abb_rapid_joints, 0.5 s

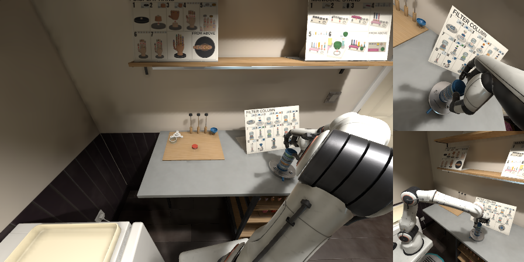R joints 61 13 95 20 62 -84, 456 -452 1046, 2 3 -100, 98 -19 1, 29, tips 23 32 156, 23 101 157, 9 64 89, -15 61 79, -31 60 72. Torso joints 469. Base. Camera 27 140 1553, 81 -14 -57, -17 -99 0
MoveAbsJ [60.7,13.4,94.5,20.4,62.5,-84.0], vmax, fine, tool0;
g_MoveTo 29.2;
Set_thumb [23.1,32.0,155.7];
Set_index [23.2,100.6,157.2];
Set_middle [8.7,64.3,88.7];
Set_ring [-14.7,60.7,79.2];
Set_little [-31.1,59.7,71.9];
Set_torso [468.7];
Set_base [0.0,0.0,0.0];

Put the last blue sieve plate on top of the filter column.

MoveAbsJ [60.6,13.3,94.4,20.1,62.7,-83.8], vmax, fine, tool0;
g_MoveTo 33.4;
Set_thumb [23.0,28.8,161.1];
Set_index [22.1,103.9,162.7];
Set_middle [8.8,63.6,89.0];
Set_ring [-15.0,61.2,78.7];
Set_little [-30.3,59.5,72.3];
Set_base [0.0,0.1,0.0];
